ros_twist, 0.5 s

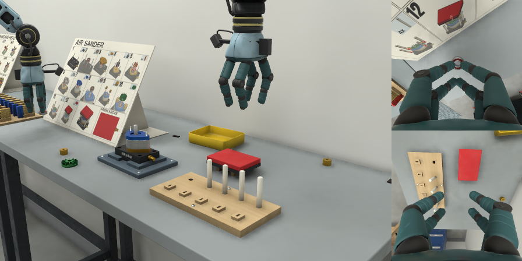R 424 -260 1069, 0 0 -100, 100 5 0, 44, tips 18 -30 131, 19 30 131, -19 31 131, -19 -31 131. L 293 457 949, 0 1 -100, -51 -86 0, 9, tips 19 14 129, 19 -11 129, -19 -5 130, -19 5 130. Base. Camera -238 -785 1258, 67 68 -29, 71 -70 -1

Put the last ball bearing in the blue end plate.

right_twist: {linear: {x: -0.001, y: 0.000, z: 0.000}, angular: {x: 0.00, y: 0.00, z: 0.00}}
right_gripper: {position: 0.044}
right_thumb: {thumb_x: 0.000, thumb_y: 0.000, thumb_z: 0.000}
right_index: {index_x: 0.000, index_y: 0.000, index_z: 0.000}
right_middle: {middle_x: 0.000, middle_y: 0.000, middle_z: 0.000}
right_ring: {ring_x: 0.000, ring_y: 0.000, ring_z: 0.000}
left_twist: {linear: {x: 0.012, y: -0.189, z: 0.125}, angular: {x: 0.01, y: 0.00, z: -0.15}}
left_gripper: {position: 0.000}
left_thumb: {thumb_x: 0.000, thumb_y: 0.000, thumb_z: 0.000}
left_index: {index_x: 0.000, index_y: 0.000, index_z: 0.000}
left_middle: {middle_x: 0.000, middle_y: 0.000, middle_z: 0.000}
left_ring: {ring_x: 0.000, ring_y: 0.000, ring_z: 0.000}
cmd_vel: {linear: {x: 0.000, y: 0.000}, angular: {z: 0.000}}
